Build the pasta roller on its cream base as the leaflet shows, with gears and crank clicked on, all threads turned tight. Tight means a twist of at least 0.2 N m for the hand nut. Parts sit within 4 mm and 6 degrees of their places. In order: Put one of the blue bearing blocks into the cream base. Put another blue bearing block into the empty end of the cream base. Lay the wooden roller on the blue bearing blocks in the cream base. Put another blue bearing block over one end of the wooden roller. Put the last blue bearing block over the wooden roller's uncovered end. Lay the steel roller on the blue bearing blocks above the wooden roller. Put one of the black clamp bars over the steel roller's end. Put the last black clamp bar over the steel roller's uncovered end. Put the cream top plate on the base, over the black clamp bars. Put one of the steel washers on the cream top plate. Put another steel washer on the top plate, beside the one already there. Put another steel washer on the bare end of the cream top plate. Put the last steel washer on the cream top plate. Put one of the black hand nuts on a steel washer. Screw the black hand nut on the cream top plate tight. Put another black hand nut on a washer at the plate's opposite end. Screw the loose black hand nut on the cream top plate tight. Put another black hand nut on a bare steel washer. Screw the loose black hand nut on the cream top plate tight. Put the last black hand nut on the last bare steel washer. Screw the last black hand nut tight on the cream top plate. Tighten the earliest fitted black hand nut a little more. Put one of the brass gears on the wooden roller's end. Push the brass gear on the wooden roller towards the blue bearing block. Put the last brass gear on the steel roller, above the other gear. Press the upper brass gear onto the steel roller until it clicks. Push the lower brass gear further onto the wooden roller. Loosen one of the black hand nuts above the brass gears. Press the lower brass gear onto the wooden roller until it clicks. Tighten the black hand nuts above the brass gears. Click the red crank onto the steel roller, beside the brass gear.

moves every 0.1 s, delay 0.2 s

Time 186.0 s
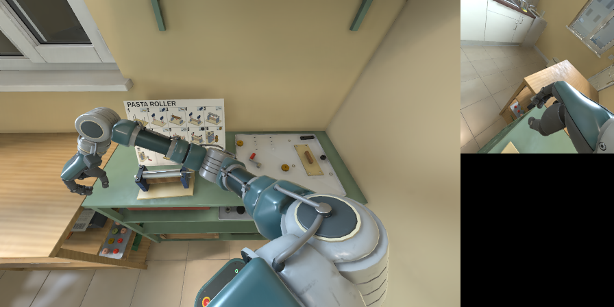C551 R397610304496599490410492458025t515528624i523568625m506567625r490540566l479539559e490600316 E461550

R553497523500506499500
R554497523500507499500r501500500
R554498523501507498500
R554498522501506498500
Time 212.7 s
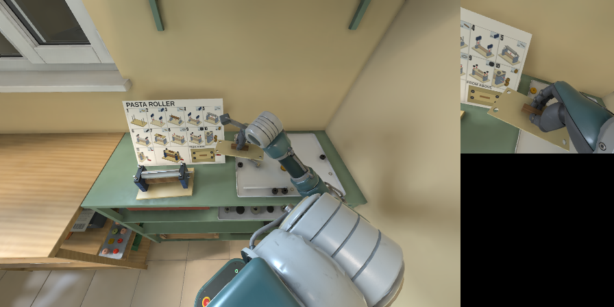C551 R504613351470595505517500599008t516535624i524558625m507559625r490543556l478542551e573620293 E461550

R439500489500495501500
R439500489500495501500
R439500489500495501500
R439501489500495501500
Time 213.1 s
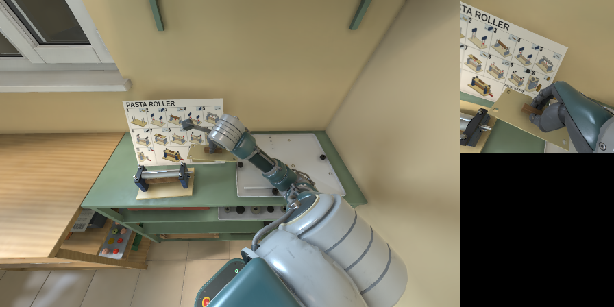C551 R478613346470595502507501600008t516535624i524558625m507559625r490543556l478542551e555621306 E461550

R440501489500495500500
R440501489500495500500
R441501489501495501500e455495503
R443501489501495501500e459493501
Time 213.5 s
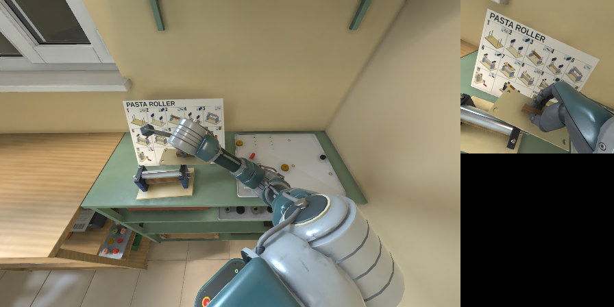C551 R451614342470595499500501600008t516535624i524558625m507559625r490543556l478542551e532622311 E461550

R455504491500496501500
R472510494
R488511497500499500500
R497505498
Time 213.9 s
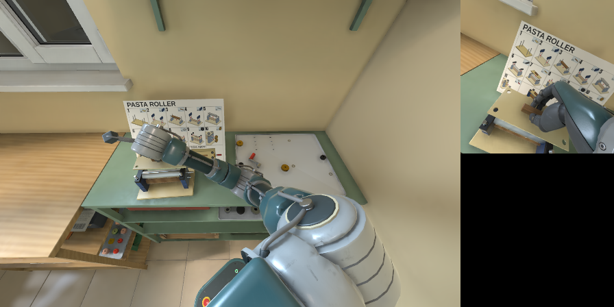C551 R430616338470595497493501600008t516535624i524558625m507559625r490543556l478542551e514620311 E461550

hold
hold
hold
R500499499
hold
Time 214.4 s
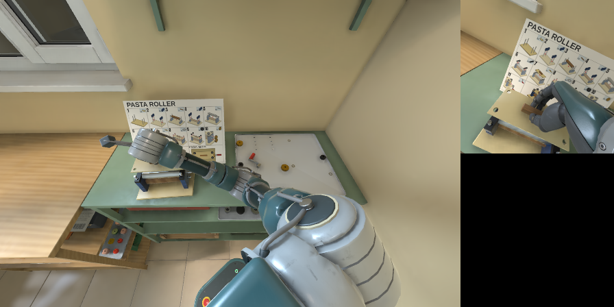C551 R428619337470595497493501600008t516535624i524558625m507559625r490543556l478542551e513620309 E461550

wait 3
R500499497
R500500495
R500500493
R500500493501499500500
R500500493
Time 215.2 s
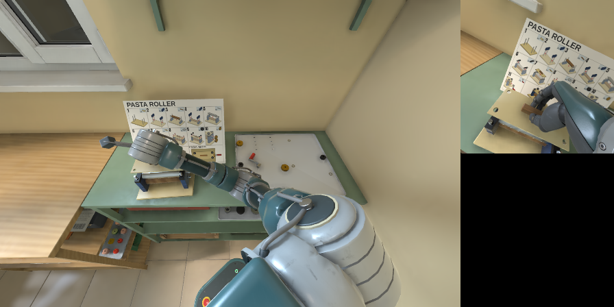C551 R428619336470595497493501600008t516535624i524558625m507559625r490543556l478542551e513621309 E461550

R500500493
R500500493
R500500493501500499500
R500500493
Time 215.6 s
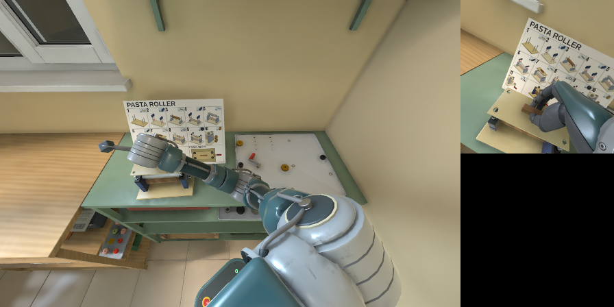C551 R428620334470595497492500600008t516535624i524558625m507559625r490543556l478542551e513621308 E461550

R500501494
R501503497t503522491i499490496
R501503499
R500503500
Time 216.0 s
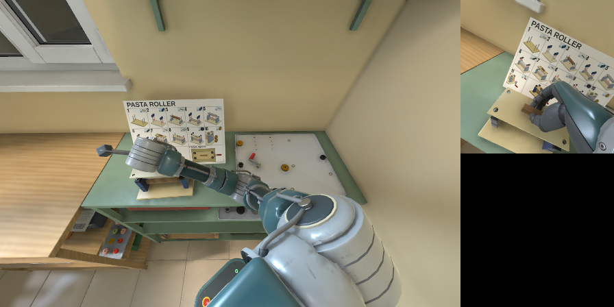C551 R428620332471596498492499600008t516535624i524558625m507559625r490543556l478542551e513622308 E461550

R500503499
R500503498
R500502498
hold
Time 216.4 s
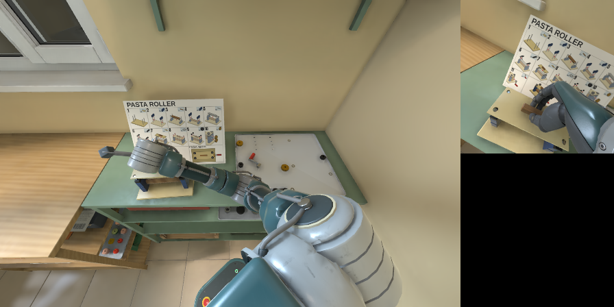C551 R428622332471596498492500600008t516535624i525559625m507559625r490543556l478542551e514623307 E461550

hold
R500499499
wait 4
R499500498
R499502499
R500503499
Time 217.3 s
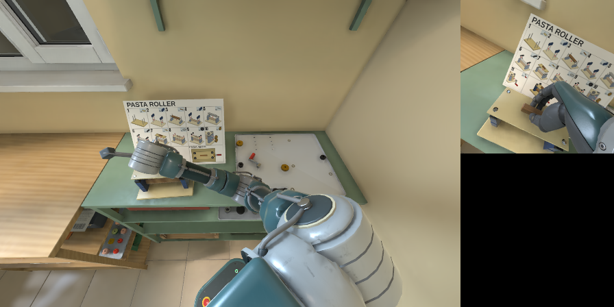C551 R428623332471596498492500600008t516535624i525559625m507559625r490543556l478542551e514623307 E461550

R500503499
R500504498
R500504498
R500504499
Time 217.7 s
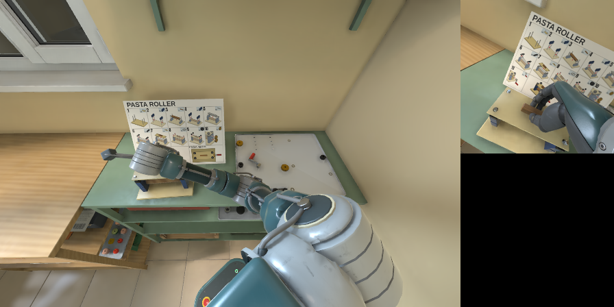C551 R428625332471596498492500600008t516535624i525559625m507559625r490543556l478542551e514623306 E461550

hold
R500499499
hold
hold
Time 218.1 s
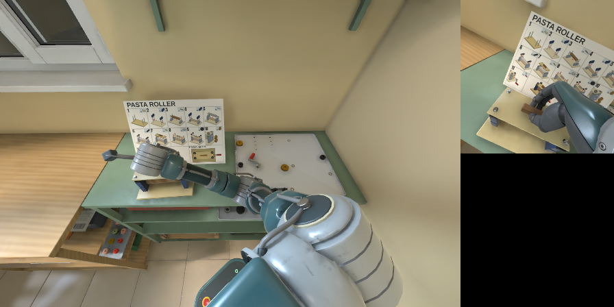C551 R428625333471596498492499600008t517535624i525558625m507559625r490543556l478542551e515624306 E461550

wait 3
R499499498501500499500
R499499498502500498500
R499500498
R500502498
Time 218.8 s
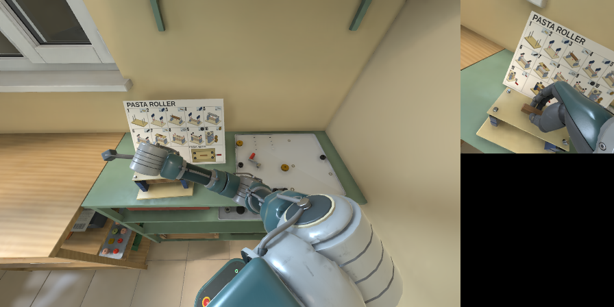C551 R428625332472596499492499600008t516535624i525558625m507559625r490543556l478542551e514624306 E461550

R500504498
R500506498
R500499499
hold
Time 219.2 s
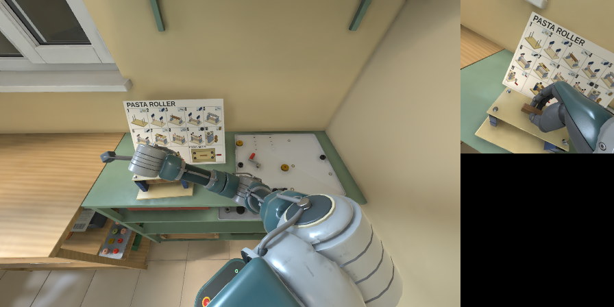C551 R428625332472596500492498600008t517535624i525559625m507559625r490543556l478542551e514624306 E461550

R499499499
hold
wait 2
R500499498
hold
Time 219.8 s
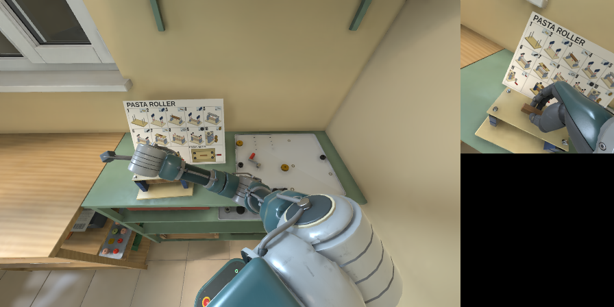C551 R428625332473596500492498600008t516535624i525559625m507559625r490543556l478542551e514623306 E461550

R500499498
hold
hold
R500500498
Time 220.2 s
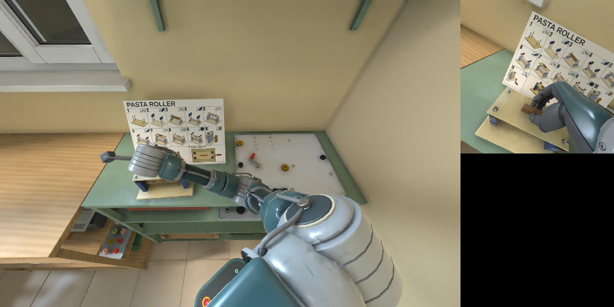C551 R428625332473596500492498600008t516535624i525559625m507559625r490543556l478542551e514623306 E461550

R500501498
R500501498
R500501499
R500501499
R500501499
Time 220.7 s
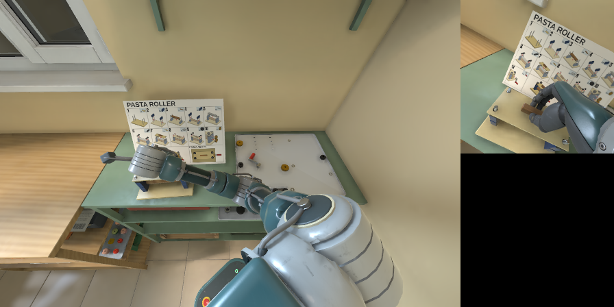C551 R428626332473596500492498600008t516535624i525559625m507559625r490543556l478542551e514624306 E461550

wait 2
R500501498t501513496i498494498m499493497
Rt500502500i500499500m500499500
Rt500499500i500501500m500501500
Rt500499500i500501500m500501500
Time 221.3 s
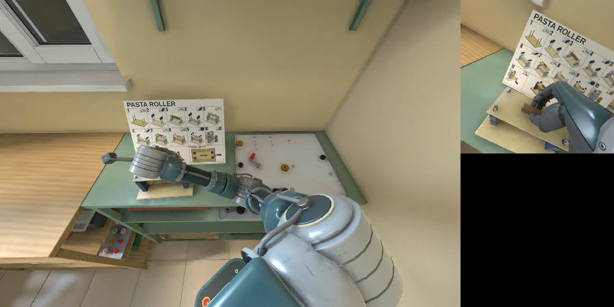C551 R428626332473596500492498600010t516534624i525559625m506559625r490543556l478542551e515624306 E461550

Rt500498500i500502500m500502500
Rt500498500i500503500m500502500
Rt500493500i500507500m500508500r500499502l500499502
R500499499t499493500i499507500r500499504l500499503
Rr501497505l501498506
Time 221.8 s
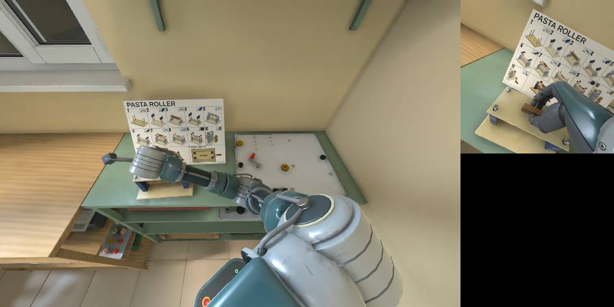C551 R428627332473596500492498600014t516532624i525562625m507561626r490543556l478542551e515624306 E461550

Rr500499506l501499503
hold
Rr500501503l500500502
R500497499r500500502
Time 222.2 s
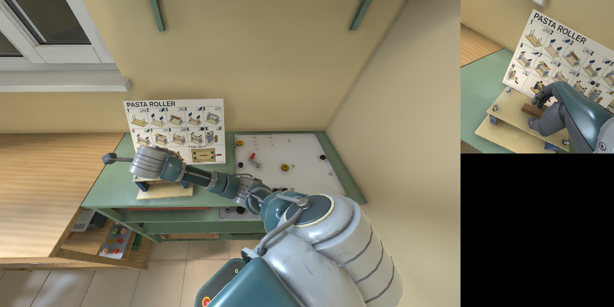C551 R428626332473596500492498600028t516525624i524568626m507569626r490540561l478540556e515624306 E461550

R500490499r500500502
R500485498r500500502l501500502
R500485498
R500489498
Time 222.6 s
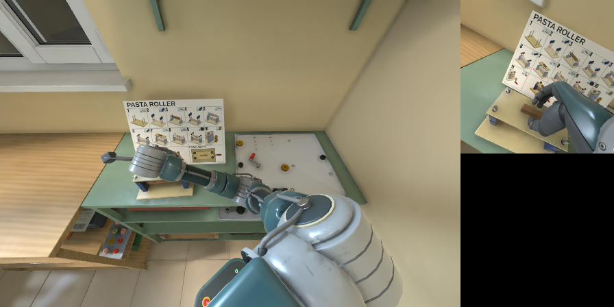C551 R428625332473596500492498600028t515525624i524569626m507569626r490540565l478540557e514624306 E461550

R500494499l500499501
hold
hold
hold
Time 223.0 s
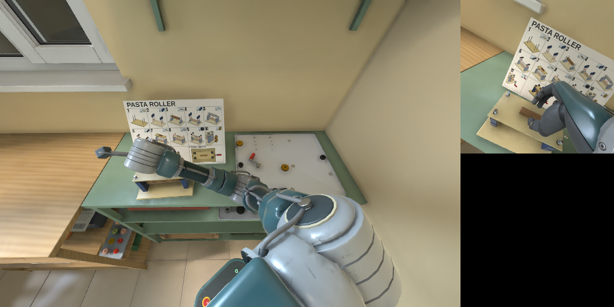C551 R428620332473596500492498600028t515525624i524569626m507569626r490541566l479539559e512622307 E461550

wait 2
Rt499497501i499504501m499498499
Rt499487502i498515502m499486489
Rt499475501i496527501m499478473
Rt500469498i495530497m500479457
Rt501475497i494522496m501491464
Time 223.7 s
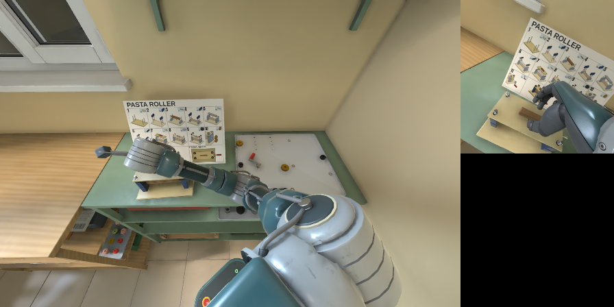C551 R428620332473596500492498600037t514517626i523579627m506559619r490541566l478539560e512622307 E461550

Ri495511497m501498482
Rm500499493
Rm500499496
Rt500505501i500498500
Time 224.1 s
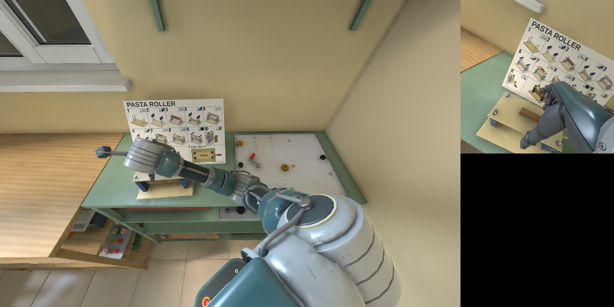C551 R428620332473596500492498600071t515489623i516606624m506544578r490541566l478539560e512622307 E461550

R510499502497501501500t500511501i500493502
R523499507493503502500t500515501i500488502
R539500512489505503500t500513497i500485498
R550501515486507503500t500511491i500488495e535505500
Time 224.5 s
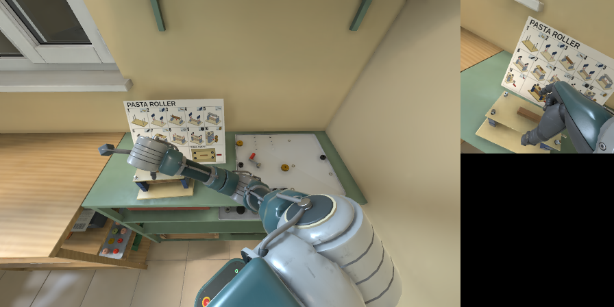C551 R431620333472596497493501600061t515496624i515601625m506543575r490541566l478539560e513622307 E461550

R557503515487508503500t501512483i500490488
R559506513490508503500t501509486i501489485
R559508511492508502500t500510491i501490488
R559508509494508501500t500511497i501490494e551501489
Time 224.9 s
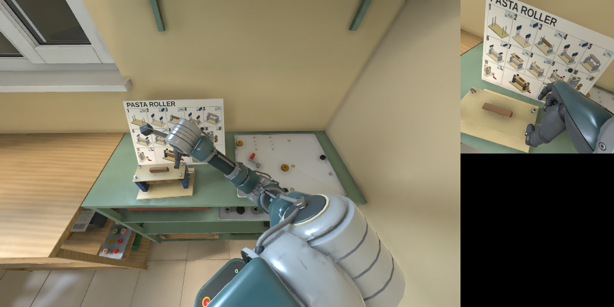C551 R453621339466592483503520598035t517513612i515583617m506543575r490541566l478539560e527625306 E461550

R560507508496508500500t501510499i501491499e566488496
R561505507497508500500t500505499i500499499e580472500
R561503506498508500500t500501498i501497498m500500498r500500499l501501499e583461496
R560501504499507499500t500496500i501496500m500500499r500499500l501500500e568468483
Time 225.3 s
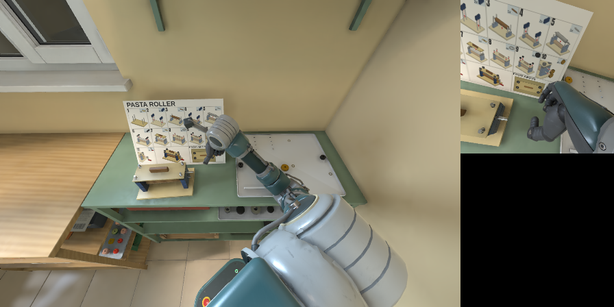C551 R479624344461590480514527595017t517525607i517570608m506543575r490541566l478539560e551625302 E461550

R559501503501507498500t500501500i500496501
R558502502502507498500t500503501i500496501m500500501
R559504503502506497500
R559506503503505497500i500499500
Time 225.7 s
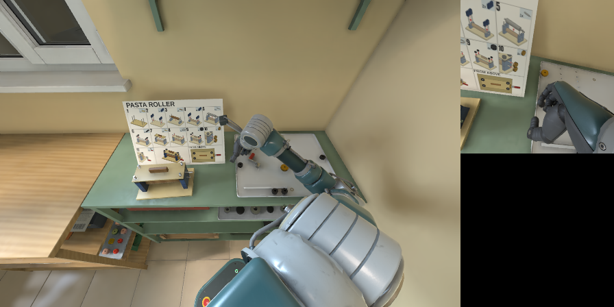C551 R504625347460590484525527593016t517524606i517567608m506543574r490540566l479539560e579613296 E461550

R559509503504505496500t501503498i501495498m500500499r500501499l500501499
R558512503505505496500t500499500i500499500m500501500r500501500l500501500
R557516503505505496500t500500499i500498500m500501500e503508453
R555520503505504495500t500500501i499502501m500500501l500500501e498509456
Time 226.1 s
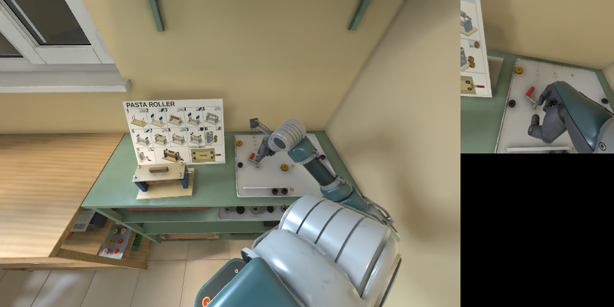C551 R531628349464593491533522592010t517529606i518564607m506543574r490540566l479539559e590613277 E461550

R552526504506503494500i500501500e498505459
R550530504507503494500e499502463
R548532504507502494500e498501468
R544531504506502495500e496501474
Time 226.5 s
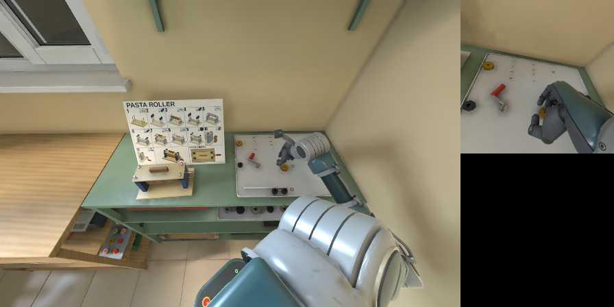C551 R555638352470595501539511591010t517528607i518565608m506544574r490541566l479539560e591615258 E461550

R534525503505502496500e496501482
R524518502504501496500
R512510501
hold
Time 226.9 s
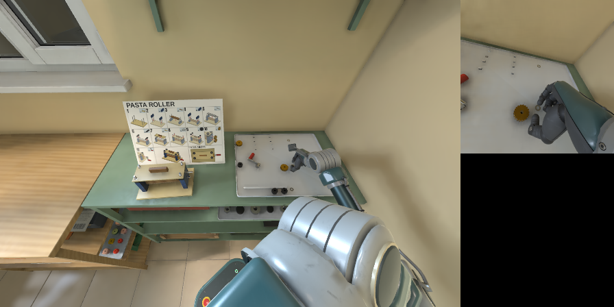C551 R573650353477597509542501591010t517529607i518565608m506543574r490541566l479539560e590615246 E461550

R499500500
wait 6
R498500501
R497500501
hold
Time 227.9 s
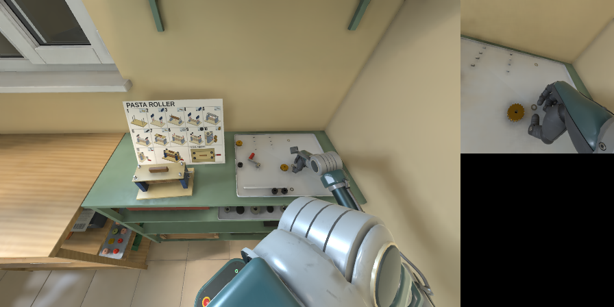C551 R575652354478597510542500591010t517529607i518565608m506543574r490541566l479539560e589615245 E461550

hold
hold
R499501500
R500502502
R500503503
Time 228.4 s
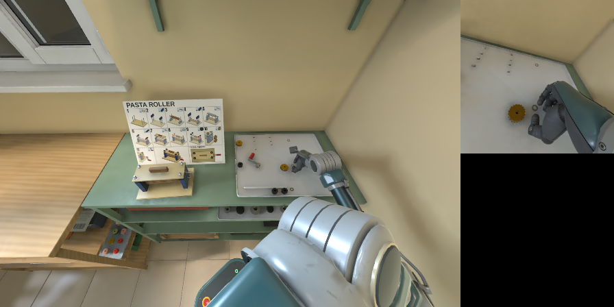C551 R575652354478597510542500591010t517529607i518565608m506543574r490541566l479539560e589616245 E461550

R500504504
R500504504500501500500
R500503504
R500504503
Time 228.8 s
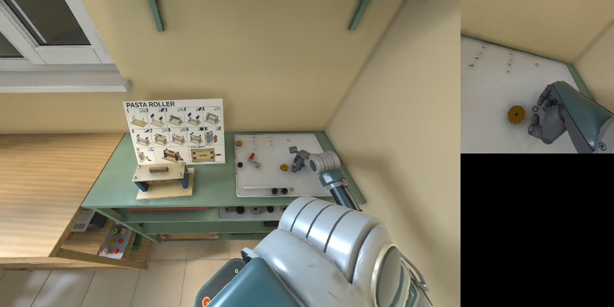C551 R575654355478597510542500591010t517529607i518565608m506543574r490541566l479539560e589616246 E461550

R500504503
R499504503
R499504502
R499505501
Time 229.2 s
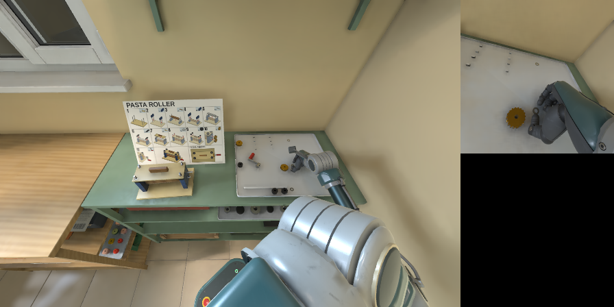C551 R576655357478597510543500590010t517529607i518565608m506543574r490541566l479539560e589617248 E461550

R499505500
R499505499
R499499499
hold
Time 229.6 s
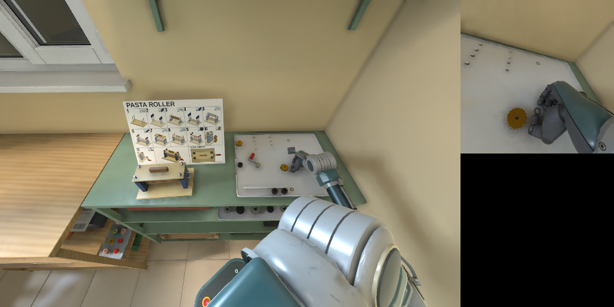C551 R576657358478597510543500590010t517529606i518565608m506543574r490541566l479539560e588617248 E461550

hold
R499500500
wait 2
Rt500502500i500498500
Rt500505500i500495500
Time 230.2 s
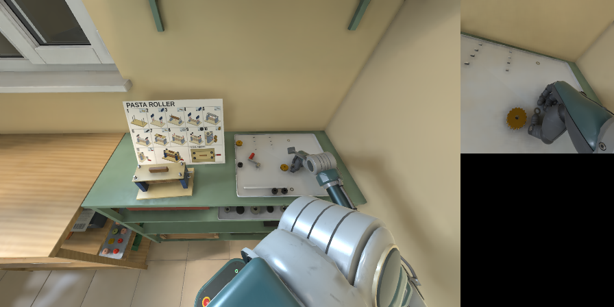C551 R576657357478597510543500590010t517529607i518565607m506543574r490541566l479539560e588617248 E461550

hold
Ri501495500
Rt500502500i501495500
Ri501495500
Rt500499499i500499499
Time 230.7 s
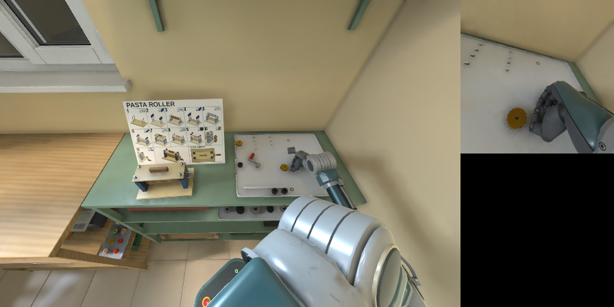C551 R576657357478597510543500590003t518533607i518560608m506543574r490541566l479539560e588617248 E461550

R499501499t500502498i500498498m500500498r500500498l500500498
Ri500498498m500500497r500500497
Rt500504498i500496498m500500497l501500497
R499501500m500500497r500500497
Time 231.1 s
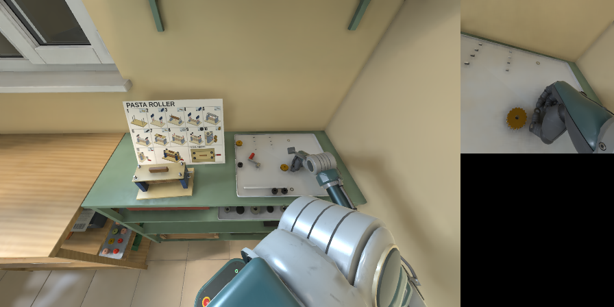C551 R576657357478597510543500590003t518533606i518559608m506543573r490541565l479539559e588618248 E461550

Ri501495498m500500497r500500497l501501498
Rm500500497r500500497l500500498
Rm500500497r500500497l500500498
hold
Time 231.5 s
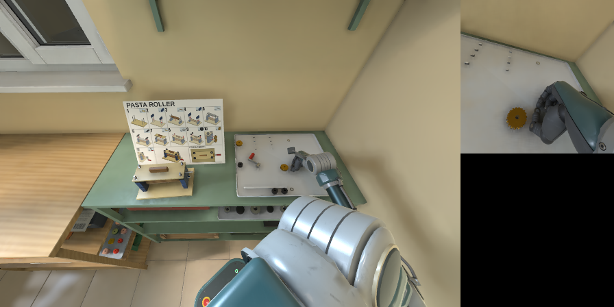C551 R576657358478597510543500590003t518533606i518559608m506544569r490541562l479540556e588618248 E461550

Rt500503499m500500497r500501498l500501498
hold
hold
R496489499500499500500m500501499r499501499l500501499
R490479497500496500500
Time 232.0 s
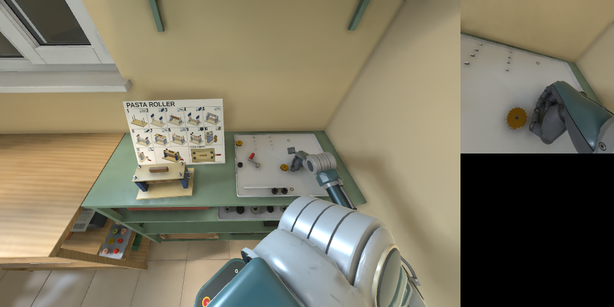C551 R576657358478597510543500590003t518533606i518559608m506544565r490541559l479541553e588618248 E461550

R473478494501487500500
R456482491500479500500
R446485489500474500500
R443486488500472500500
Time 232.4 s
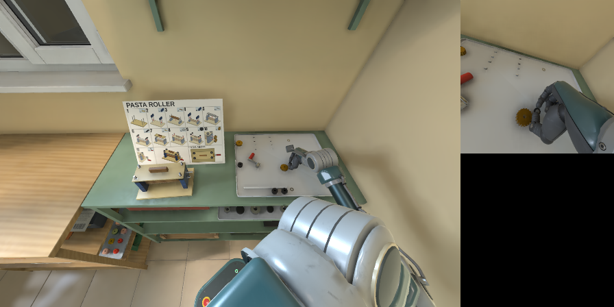C551 R568650356477597508531499595003t518533607i518558608m506544564r490542558l478542552e590615248 E461550

R442487488500472501500
R442486488499472501500e512486526
R442486488499472500500e511486532
R442487488500472500500e508487537
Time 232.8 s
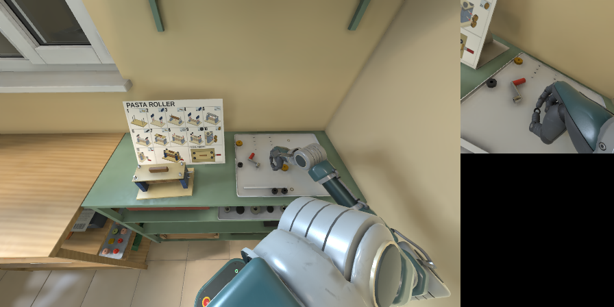C551 R543644351476597498491499600003t518533607i518558608m506544564r490542558l478542552e595610253 E461550

R442487488500473501500
R442487488500473501500
R442486489500472500500
R443486489500472500500
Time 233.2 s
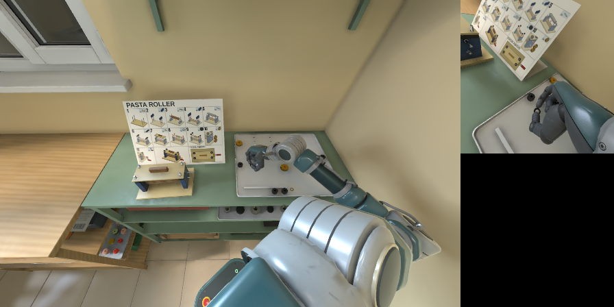C551 R519638345479597489452500588003t518533607i518558608m506544564r490542558l478542552e598605269 E461550

R446487490500474500500
R449488490500476501500
R453489491500478501500e478481550
R458489493500480500500e470500538
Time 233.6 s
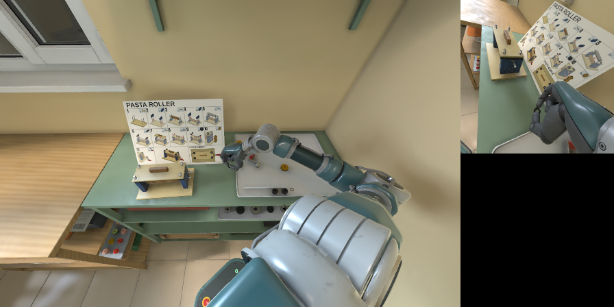C551 R495633340485597482421500562003t518533607i518558608m506544564r490542558l478542552e594597293 E461550

R459489494500481500500e458527525
R452488491500478501500e445536523
R446487489500474501500e437527528
R445487489500474500500
